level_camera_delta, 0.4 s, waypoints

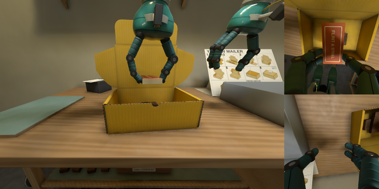R 277 0 322, -10 98 14, -99 -10 -2, 67, tips 0 -43 145, 12 42 147, -12 42 147. L 20 28 249, -5 100 3, 99 5 11, 45, tips 0 34 145, 12 -28 147, -12 -27 146. Base. Head 0 17. Camera 170, 0 30 96, 100 0 0

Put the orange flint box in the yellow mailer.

R499500500500500500501t500500501i500501500m500501500 L511501501500500499485t500484496i500512497m500510498 B500500500
